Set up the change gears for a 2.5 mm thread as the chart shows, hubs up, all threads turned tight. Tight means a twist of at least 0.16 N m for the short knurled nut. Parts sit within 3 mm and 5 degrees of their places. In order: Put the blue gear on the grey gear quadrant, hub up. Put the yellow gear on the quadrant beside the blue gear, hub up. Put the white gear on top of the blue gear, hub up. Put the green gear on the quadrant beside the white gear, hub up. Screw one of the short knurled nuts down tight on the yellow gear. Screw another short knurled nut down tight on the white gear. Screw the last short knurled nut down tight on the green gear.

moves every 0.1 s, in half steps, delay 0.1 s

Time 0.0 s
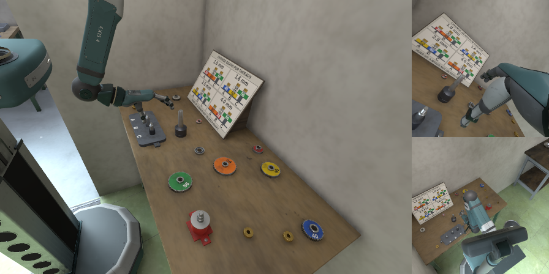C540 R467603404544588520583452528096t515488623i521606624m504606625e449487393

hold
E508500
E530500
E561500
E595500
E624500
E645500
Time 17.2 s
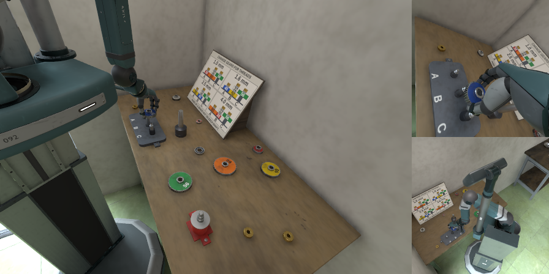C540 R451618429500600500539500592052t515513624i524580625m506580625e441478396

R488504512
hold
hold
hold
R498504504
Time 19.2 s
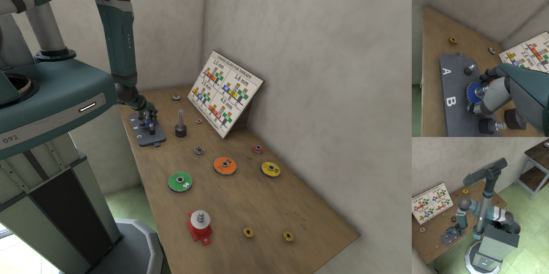C540 R448636433500600500535500594052t515513624i524580626m506580625e441495404

Rt500504500i500498500m500498500
Rt500499500i500501500m500501500
Rt500497500i500503500m500503500
Rt500496500i500505500m500505500
Rt500494500i500508500m500507500
Ri500505500m500505500
Rt500498500
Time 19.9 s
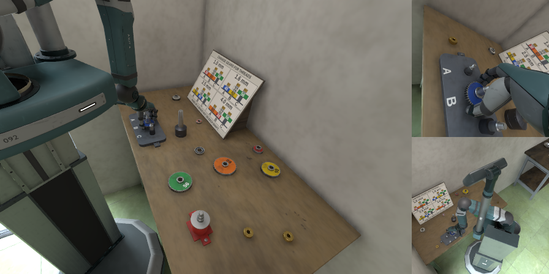C540 R448636433500600500535500594065t515507624i524587626m506587626e441495404

hold
R500498500
R500496500
R501486498
R504472495500502500500
R511454490500504500500
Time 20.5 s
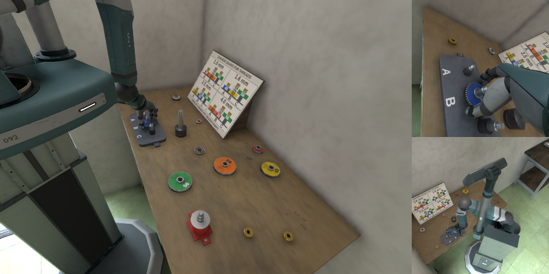C540 R448634433500600500535500594067t515506624i524588626m506588626e441494404

R520440481500506500500
R533430467500512500500
R547426456500516500500
R560428442500520500500
R571436434500524500500
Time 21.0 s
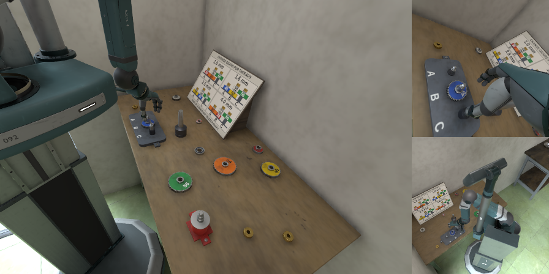C540 R456618426500600501544499590067t515506624i524588626m506588626e444479395

R573450428499528502500
R575462425497528501500
R577478419498530499500
R581492412500532500500
R582502406500534500500
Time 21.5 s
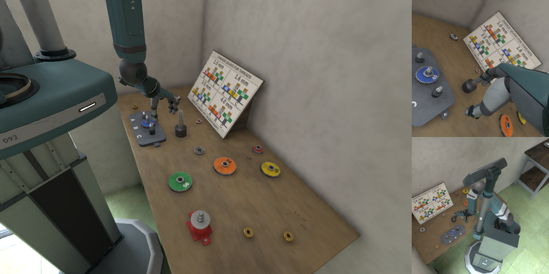C540 R474607407500600500565500576067t515506624i524588626m506588626e453467379

R580506405498534499500
R579506402498534499500
R578506399499536497500
R574506398501536498500
R572506397500536500500
